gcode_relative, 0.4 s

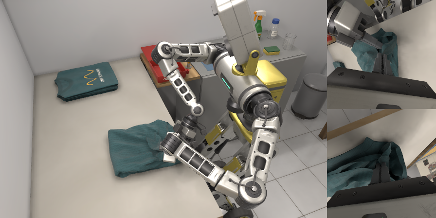R 364 81 828, 61 33 -72, -15 94 31, 3. L 389 127 884, -15 -52 -84, 36 76 -53, 3. Base. Camera 585 779 1748, -18 -71 -68, -97 25 -1

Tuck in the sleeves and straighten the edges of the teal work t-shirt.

T1 G91 G1 X-0.7 Y0.8 Z-4.0 A0.0 B0.0 C0.0 S0.0
T2 G91 G1 X-0.9 Y1.2 Z-0.7 A0.0 B0.0 C0.0 S5.8
